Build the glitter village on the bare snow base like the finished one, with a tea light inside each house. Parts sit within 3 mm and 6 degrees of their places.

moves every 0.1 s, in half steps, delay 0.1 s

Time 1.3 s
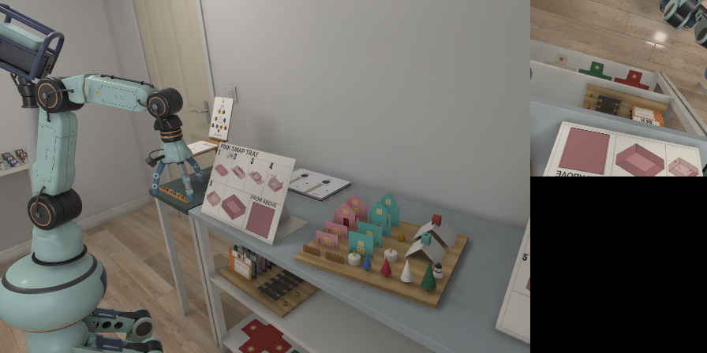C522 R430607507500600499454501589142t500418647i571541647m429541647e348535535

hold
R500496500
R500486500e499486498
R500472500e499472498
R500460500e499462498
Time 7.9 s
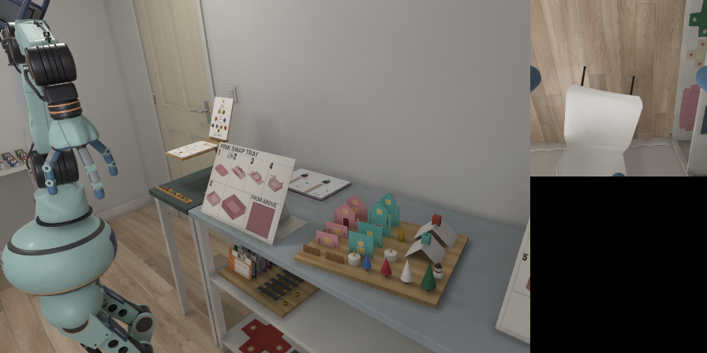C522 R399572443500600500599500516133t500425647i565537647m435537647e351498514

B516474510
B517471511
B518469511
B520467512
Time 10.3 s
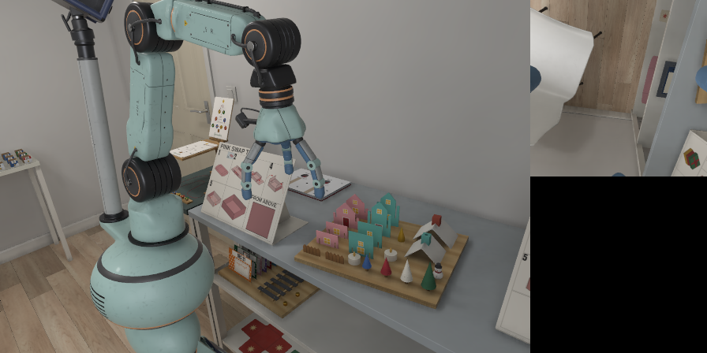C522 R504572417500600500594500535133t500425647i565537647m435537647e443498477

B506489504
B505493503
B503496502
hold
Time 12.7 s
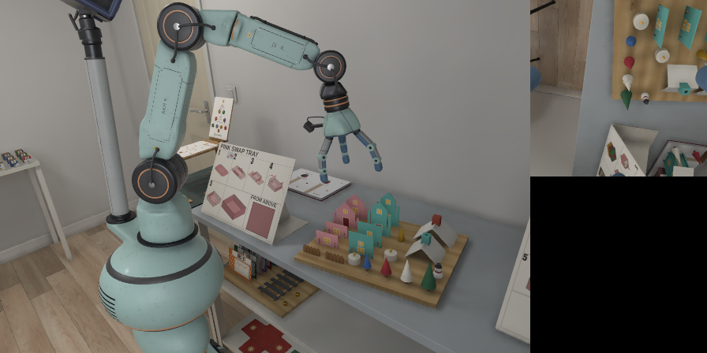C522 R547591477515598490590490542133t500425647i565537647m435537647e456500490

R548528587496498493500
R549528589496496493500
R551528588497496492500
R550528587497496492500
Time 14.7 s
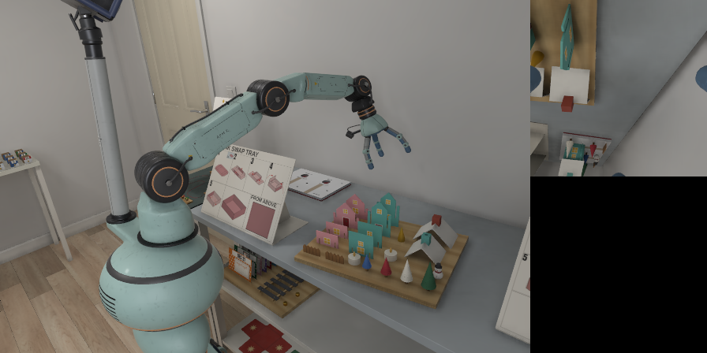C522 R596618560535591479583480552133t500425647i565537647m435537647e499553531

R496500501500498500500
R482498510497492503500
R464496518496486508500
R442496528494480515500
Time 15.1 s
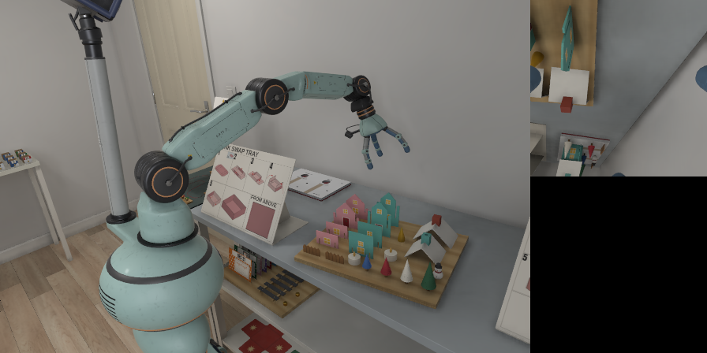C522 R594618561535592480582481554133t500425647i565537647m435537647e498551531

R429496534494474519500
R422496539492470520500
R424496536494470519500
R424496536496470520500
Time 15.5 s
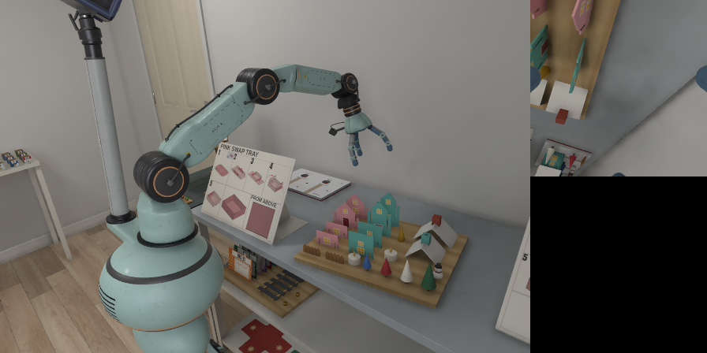C522 R580617568527594481572493569133t500425647i565537647m435537647e492543533

R424496536496470520500
R422496539496468520500
R424496538496468520500
R424496538498470520500
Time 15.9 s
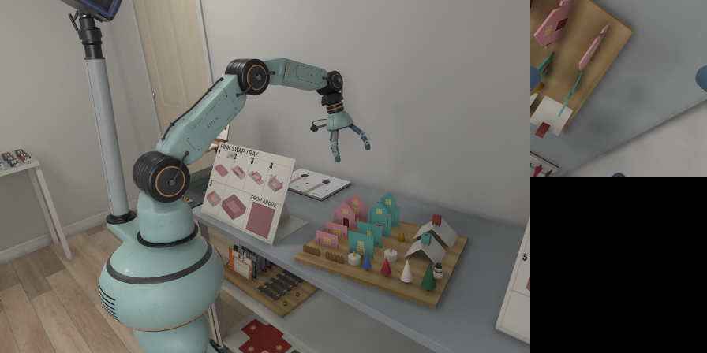C522 R563616576518597483554505584133t500425647i565537647m435537647e485536535

R425498536498470520500
R424496538500468519500
R424496538500468519500
R424496536500470519500
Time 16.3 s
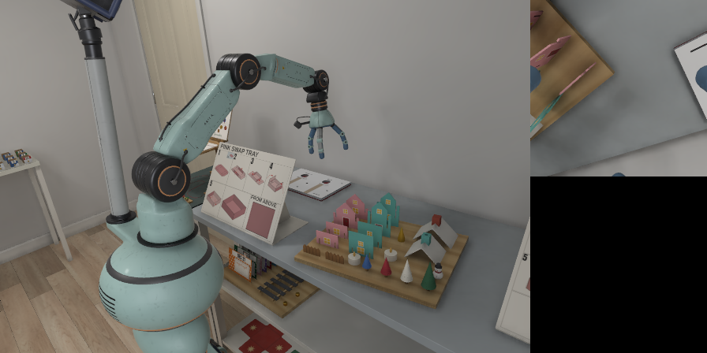C522 R546616585508599485531512594133t500425647i565537647m435537647e479532538

R424496538502470518500
R424496538504468518500
R425498536504468518500
R425496536504470518500
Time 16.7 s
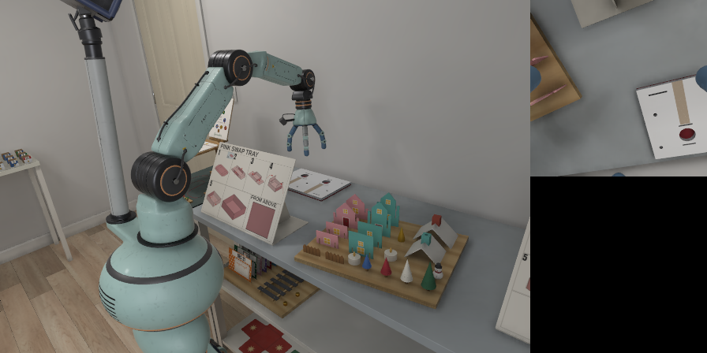C522 R529615593498599486506514599133t500425647i565537647m435537647e473530540

R429496534504470518500
R442498530504476513500
R458498520503484509500
R478498510502492506500
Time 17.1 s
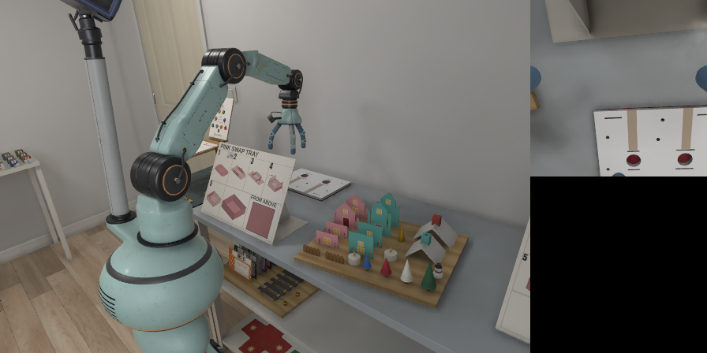C522 R514614601490599488483510598133t500425647i565537647m435537647e469528543

hold
hold
hold
Rm511494501
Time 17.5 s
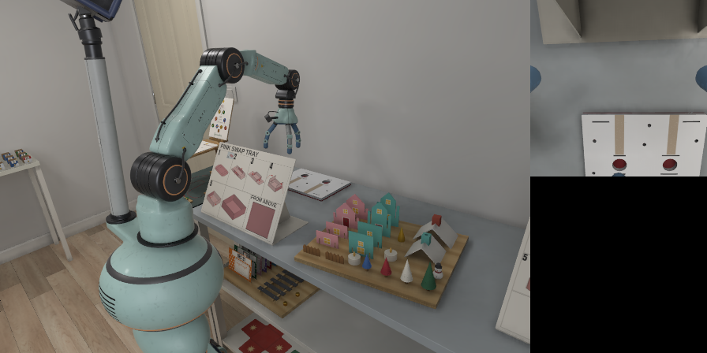C522 R511614602488599488480509597133t500425647i565537647m435537647e468528543

Rm523487503
Rm523487503
Rm522487500
Rm522487497
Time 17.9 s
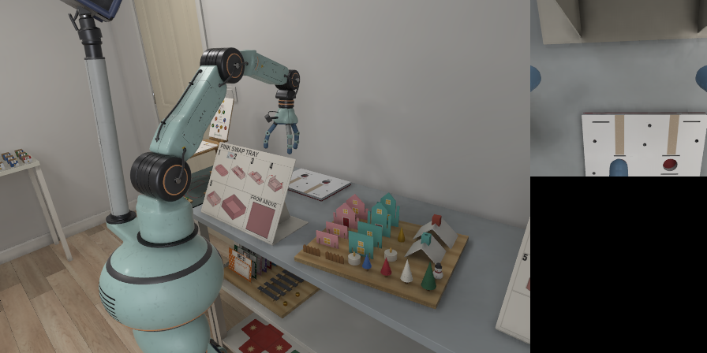C522 R511614602488599488480509598119t500425646i565537647m454527650e468528543

Rm520488497
hold
Rm507496499
hold
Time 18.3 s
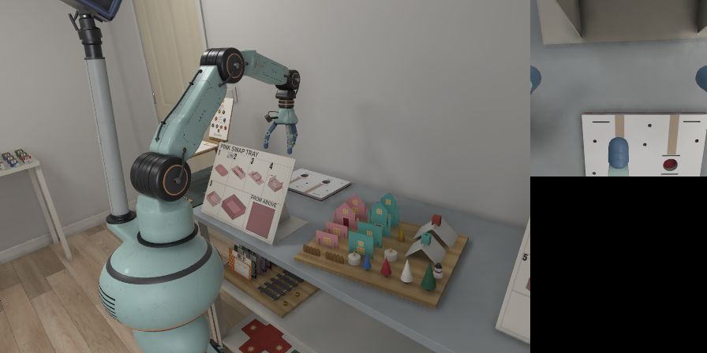C522 R511614602488599488480509598101t500425647i565537647m477513647e468528543

hold
hold
hold
R513514519506500494500
R527528542513500487500
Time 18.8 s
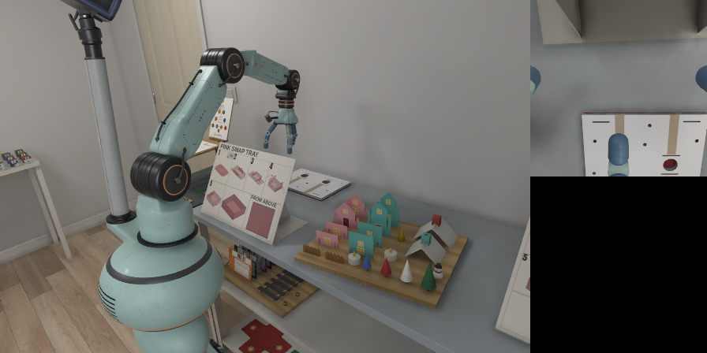C522 R511614602488599489480509598099t500425646i565537647m480511647e468528543

R539540561517500482500
R545546571521500476500
R549550578525500473500
R549552578525500473500
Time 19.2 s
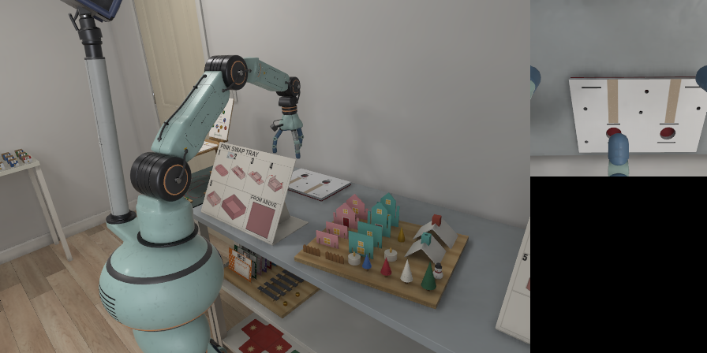C522 R520623616503600502480499598099t500425646i565537647m480511647e470534547

R552554580525500473500
R552552580525500473500
R549552578525500473500
R550554580526500470500
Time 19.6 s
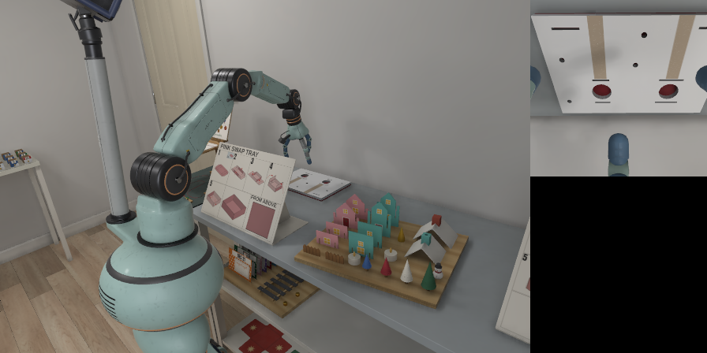C522 R532634633522596518478486597099t500425646i565537647m480511647e472544554

R552556580526500470500
R549558576525500473500
R546568567521500476500
R539576554519500481500
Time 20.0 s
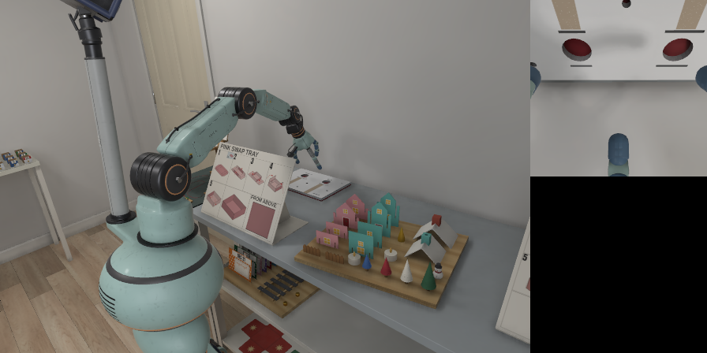C522 R543647650540585534475475593099t500425646i565537647m480511647e474560560

R527570537513500487500
R517554520508500491500
R508530510
R503510503
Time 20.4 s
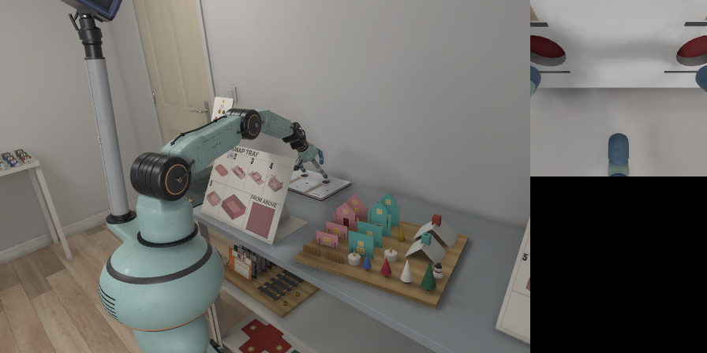C522 R549660657546579540472470591099t500425646i565537647m480511647e475578564

hold
hold
R501512502502500499500
R501526502
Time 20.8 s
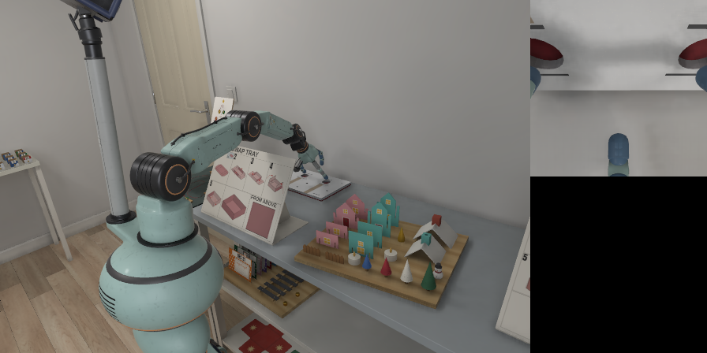C522 R549660658547579540472470591099t500425646i565537647m480511647e475580564

R499528498
R498522494
R499512492
R498504488
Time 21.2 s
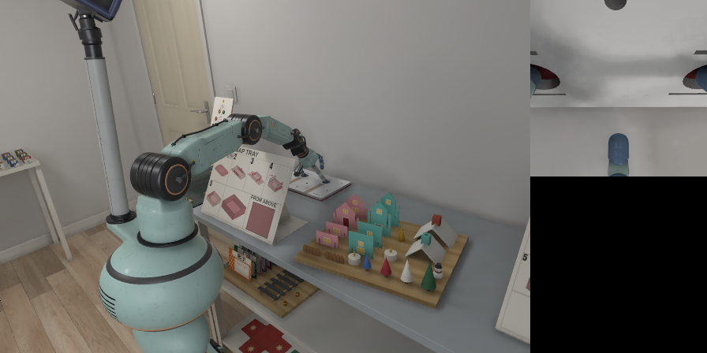C522 R549666657547578541472469591099t500425646i564538647m480511647e475583564

R497500486498500501500
R496502489
R497500492
hold
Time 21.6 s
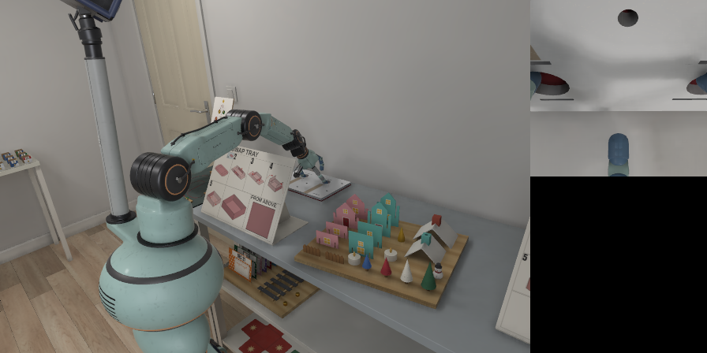C522 R548666655547579541472469591099t500426647i564538647m480511647e476579564

hold
hold
R499502490499500503500
R497502480495500504500
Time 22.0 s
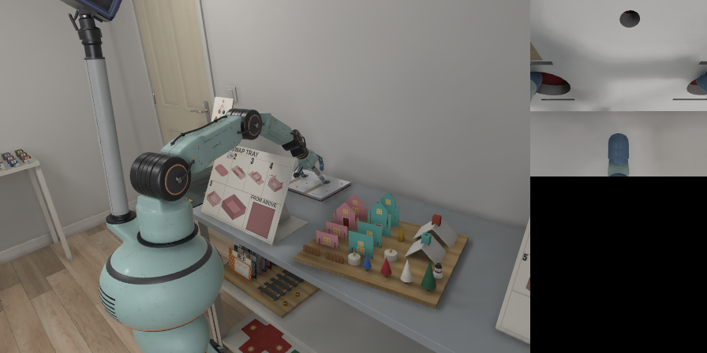C522 R548666654546579540472470591098t500426647i564538647m480511647e476578564

R495504472494500506500
R493506466492500507500t500495499
R492508463492500509500
R492508463492500509500
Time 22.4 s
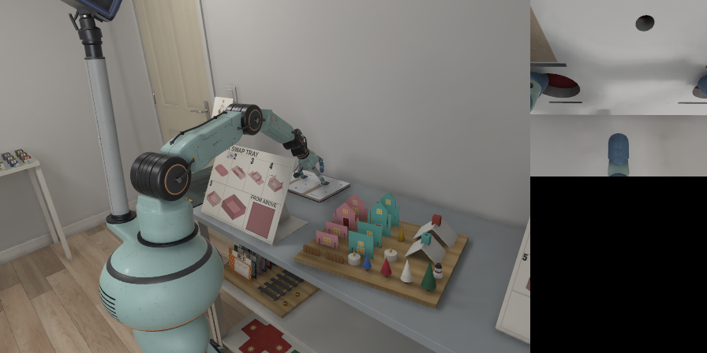C522 R547666649543582538473472592096t500430648i562541647m480511647e477574563

R493508460491500510500t499493498i504497499
R493508460491500510500
R493508460492500507500
R493508460492500507500
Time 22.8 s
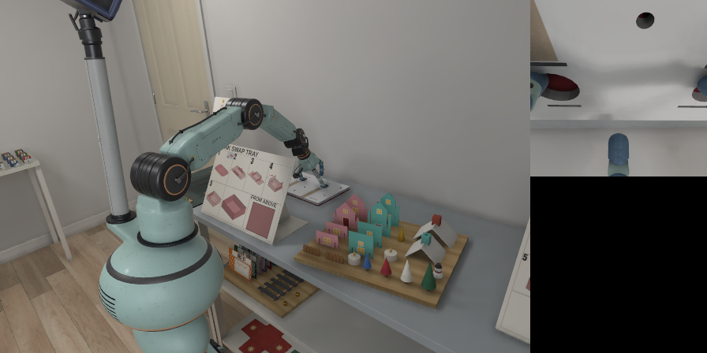C522 R546667642538586533475475594095t500430648i561542647m480511647e478569560

R494506462492500507500
R492506463492498507500
R491506461492498507500
R493506460494498506500
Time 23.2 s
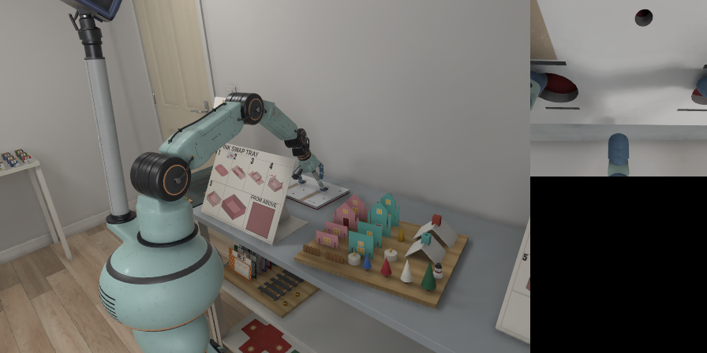C522 R544667635534589529476478595095t500430648i560542647m480511647e479564558

R493506460494500506500
R494506462492500507500
R492506463492498507500
R492506463493498504500
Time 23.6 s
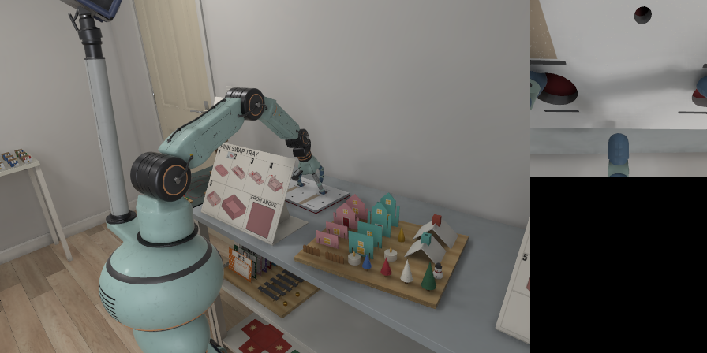C522 R542668628530592526478481596095t500429648i560542647m480511647e480560556

R492504463495498504500
R492504463495498504500
R494504462495498504500
R492506463495498504500
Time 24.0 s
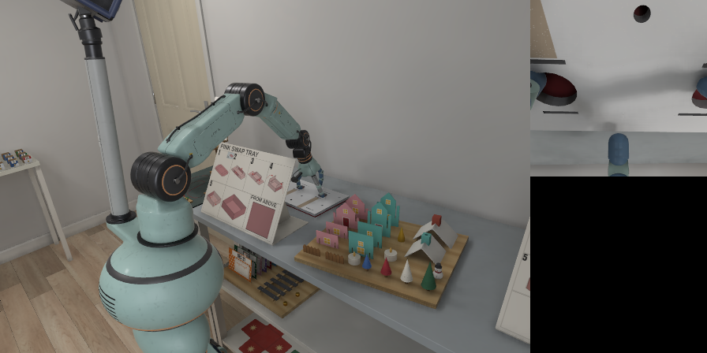C522 R541668621527593523479482596096t500429647i560542647m480511647e480556554

R493504466495498504500
R493504473495498504500
R496504482
hold
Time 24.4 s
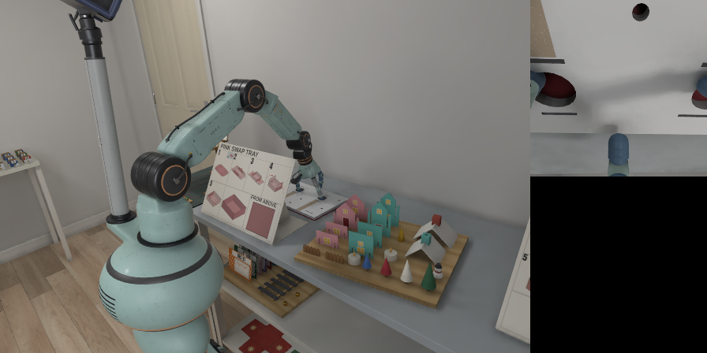C522 R540668615525595521479484596096t500428647i561541647m480511647e481553552

hold
hold
R499502490498496501500
R497502486497494499500i505499499
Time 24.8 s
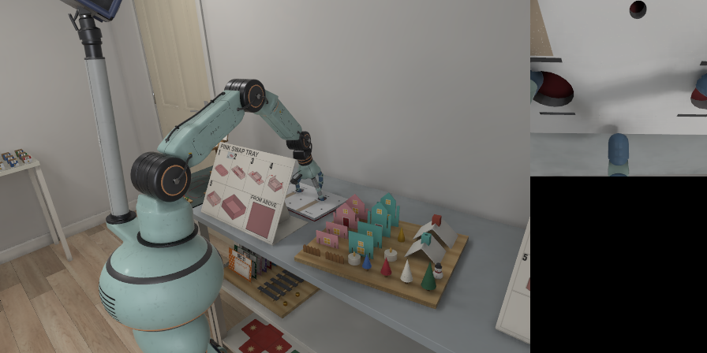C522 R539669614524595521479484596097t500427647i561540647m480511647e481553552

R497502484497492499500
R495502485500492500500
R498502488500492500500
R498502494
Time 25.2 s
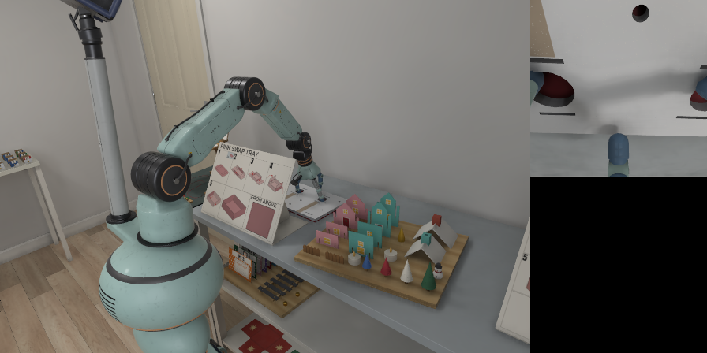C522 R539669612524595522476484596096t500427647i559542647m480511647e481551550

R502500506
R503498514
R503486514
R501470510
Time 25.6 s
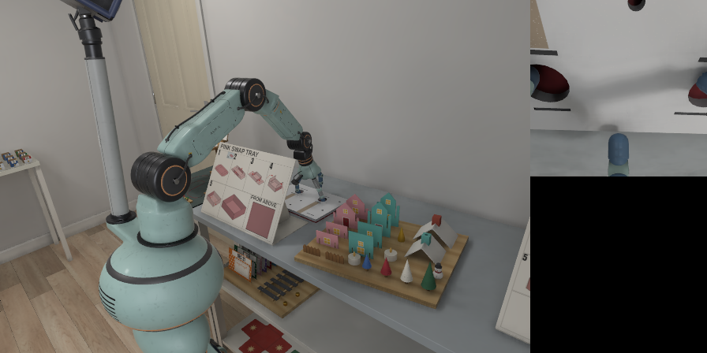C522 R539668614523595522474484595100t500424646i564539646m480511647e482552551

R499460504
R500462500
R500476500
R500492500
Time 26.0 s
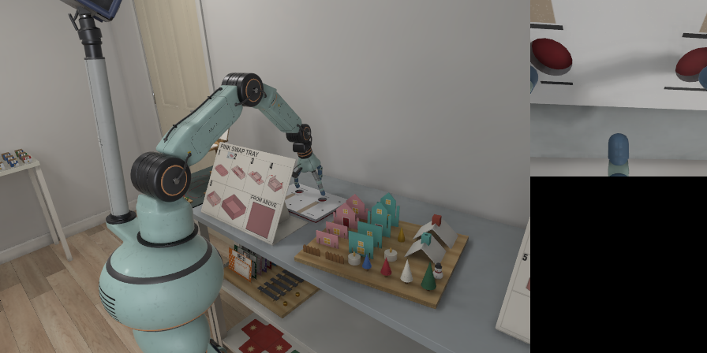C522 R539660615523595522473484595101t500423646i566539646m480511647e480548550

R500500500
hold
R500496500t500516501i494496501m498502500
R500474500t500524501i488493501
R499450498t500521500i489493500m498501500
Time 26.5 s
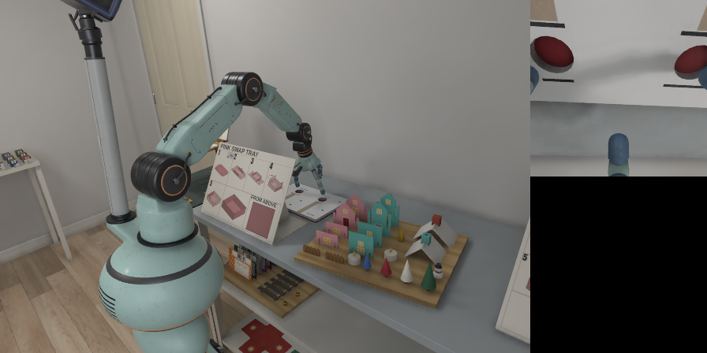C522 R539660614523595522473485595098t500427647i565538646m480512647e480547549

R503432491t500513500i490494500
R506432479498500501500t500509500i490494500
R511446458497500503500t500508500i489494500
R517466437497500503500t500512500i490494500
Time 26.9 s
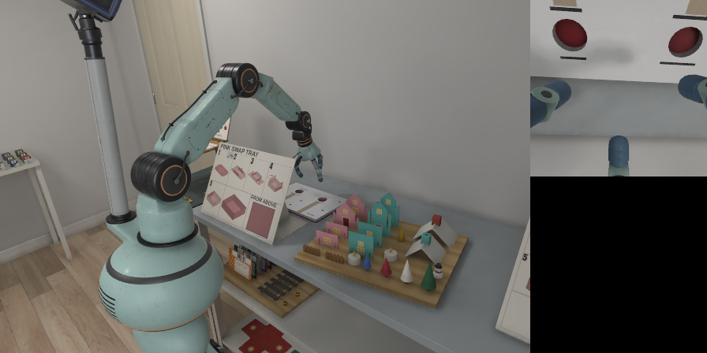C522 R540647612523595522473485595073t500451647i551530647m478513647e477539545

R525484416495498504500t500512500i490494500
R527494404495498504500t500513500i490494500
R528500400495498504500t500513500i490494500
R527500398495498504500t500506500i490494500
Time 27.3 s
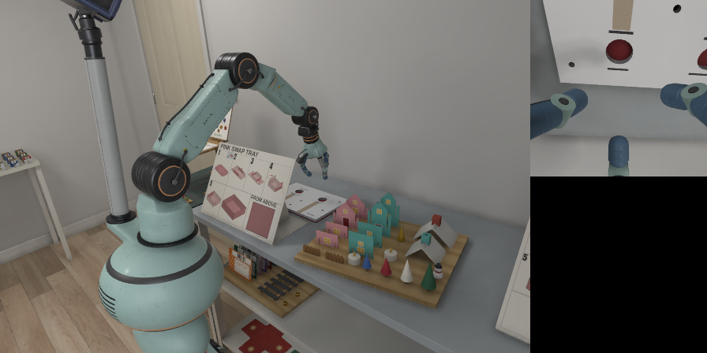C522 R544642595521596519473487595053t500465647i538522647m478513647e479531536

R529500397495498504500t500505500i490494500
R530498399495498504500i496497500m501500500
R527500398493498504500t500509497i493496497m509495496
R529498397493498504500t500500499i495497500m499500500
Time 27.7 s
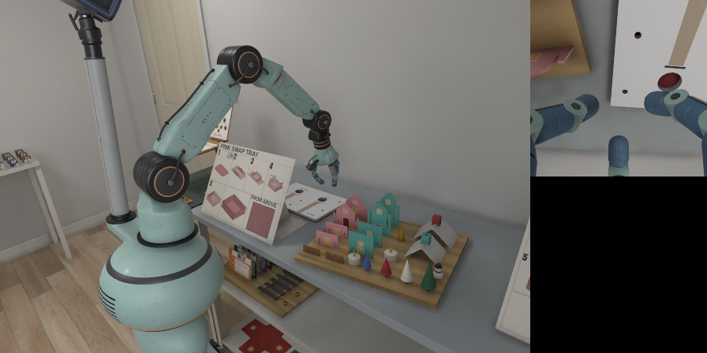C522 R550642573518597517471489595039t500474647i527516647m478513647e482527526

R530498399495498504500t500498500
R527500398495498504500
R528500400495498504500m498501501
R528498402495498504500
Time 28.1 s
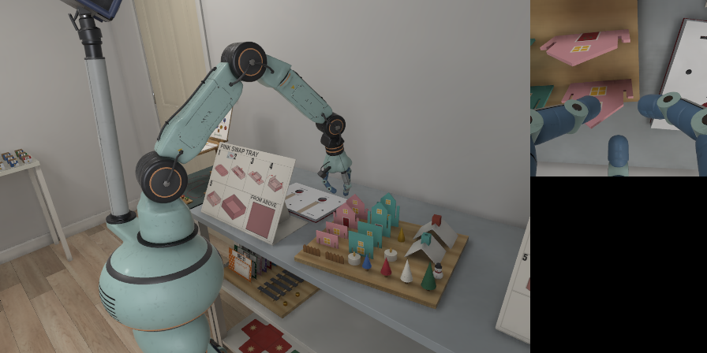C522 R556642550514598513470492595035t500475646i523513647m478512647e486525516

R528498400493498504500
R528498400493498504500
R529500397495498504500
R529500397495498504500
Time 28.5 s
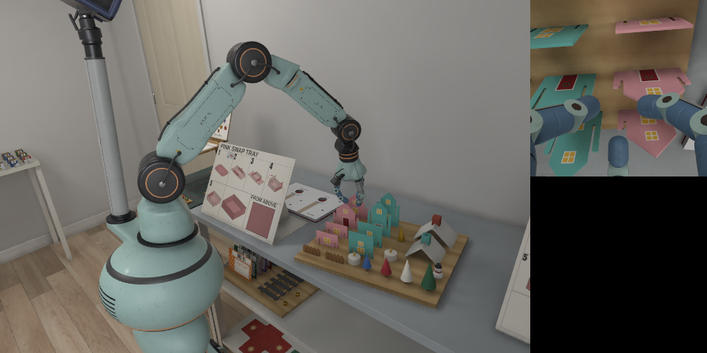C522 R562641529511599510469494595036t500474646i522513647m477513647e490525507

R527500398495498504500
R527498398495498504500
R529498397495498504500
R530500399495498504500
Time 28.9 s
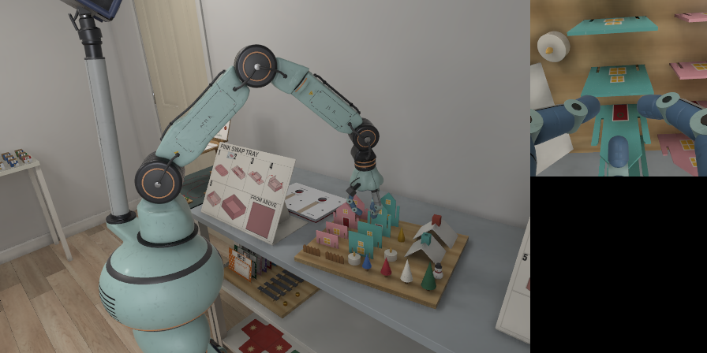C522 R568641506508599507467496594036t500474646i522513647m477513647e494527497

R528500400495498504500
R528498400495498504500
R528500400495498504500
R527502398493498504500
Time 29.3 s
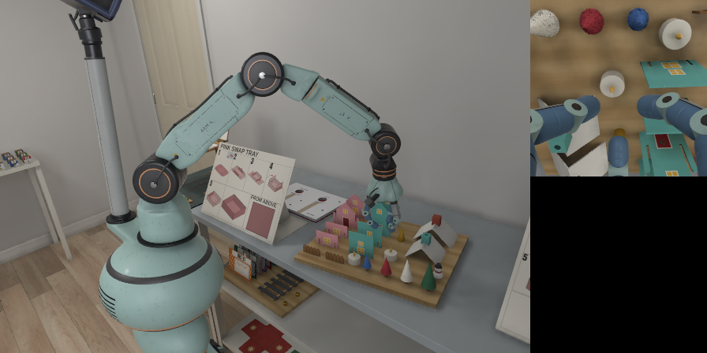C522 R573641484504600504466498594036t500474646i522513647m477513647e498531488

R526506407495498504500
R522514421497498503500
R514526449
R508534472496500501500
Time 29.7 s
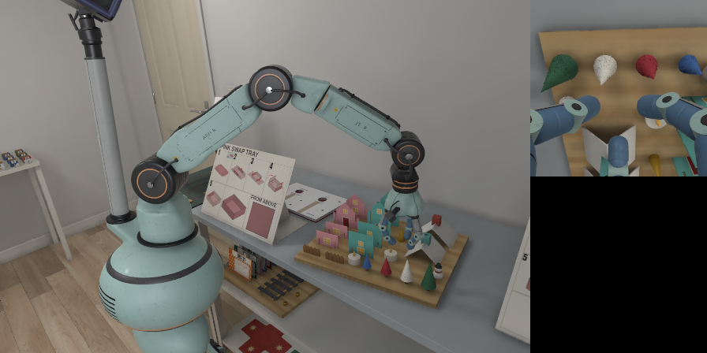C522 R579642464501600501464499593036t500474646i522513647m477513647e503538478

R503524491
hold
hold
hold
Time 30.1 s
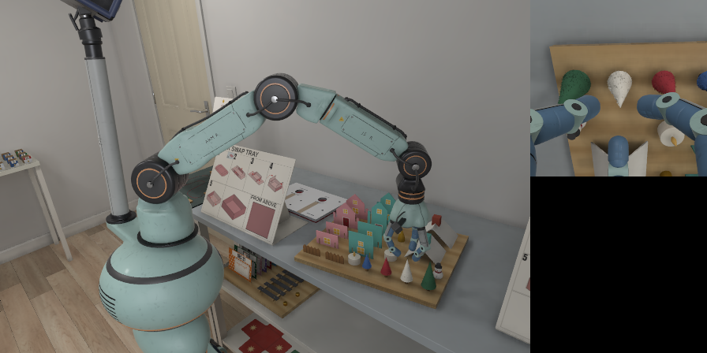C522 R580647460500600500464500593036t500474646i522513647m477513647e505542476

R498524501
R498548501
R498562501
R500558500
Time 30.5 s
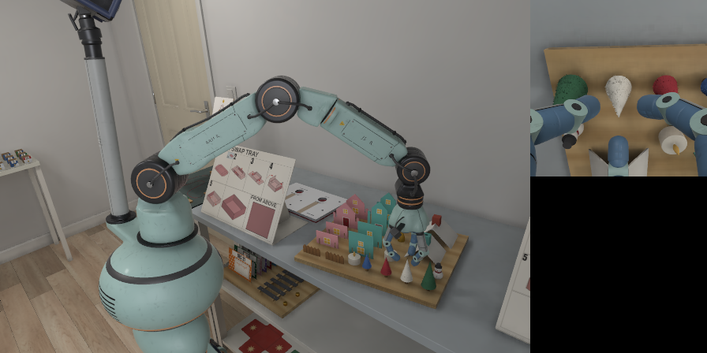C522 R579652460500600500464500593036t500474646i522513647m477513647e507545476

R498550501
R500536500
R500518500
hold
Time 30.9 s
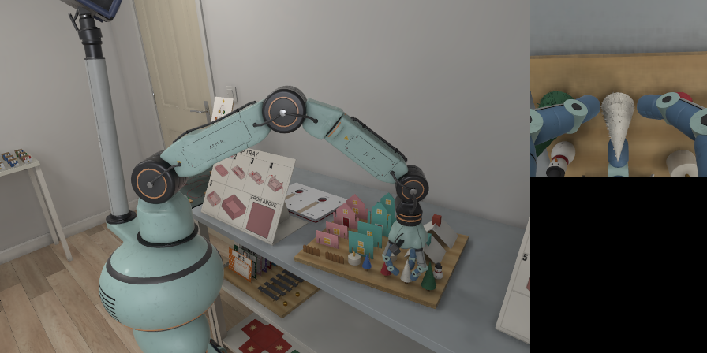C522 R579663460500600500464500593036t500474646i522513647m477513647e510551476

hold
hold
R500502500t500504500i496498500m505497499
hold
Rt500504500i495497500m505497500
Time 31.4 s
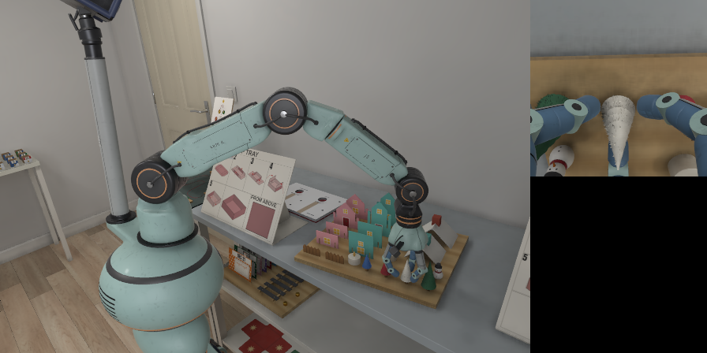C522 R579664460500600500464500593034t500475646i522512647m478512647e510551476

Rt500504500i495497500m504498500
Rt500504500i495497500m504498500
Rt500504500i495497500m505498500
Rt500502499i496498498m504498498
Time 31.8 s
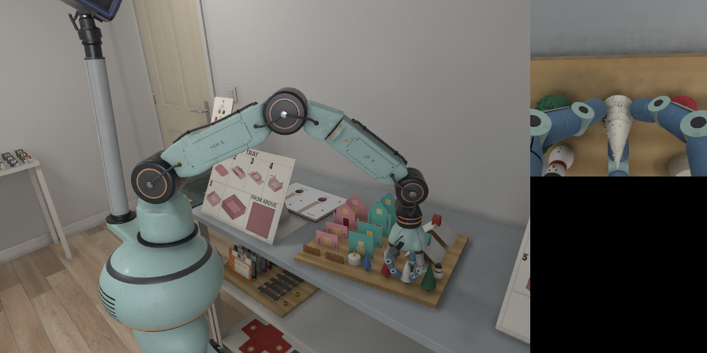C522 R579664460500600500464500593023t500480647i517510647m483510647e510551476

Rt500506497i491495495m509495495
Rt500510495i486492492m513492492
Ri486492492m513492493
hold
